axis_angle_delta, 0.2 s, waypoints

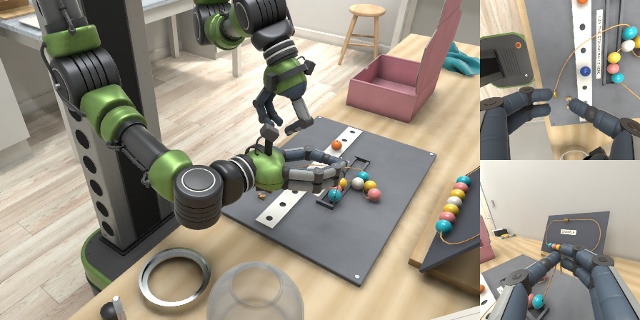R 640 -105 134, 79 62 0, 62 -79 0, 0, tips 0 -7 146, 12 8 147, -12 7 147. L 489 -28 109, 0 0 -100, 98 -22 0, 21, tips 0 20 129, 12 -18 130, -12 -19 130. Base. Camera 824 -615 523, -49 65 -59, 80 60 0

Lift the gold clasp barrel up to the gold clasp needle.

right position: 0.0 0.0 0.0; thumb: 0.0 0.9 -0.4; index: 0.0 -0.6 -0.3; middle: 0.0 -0.7 -0.4
left position: -0.8 -1.1 -1.2; rotation: 0.01 0.02 -1.00 2.5; gripper: 1.8; thumb: 0.0 -0.1 0.0; index: 0.0 0.0 0.0; middle: 0.0 0.2 0.0
base: 0.0 0.0 0.0
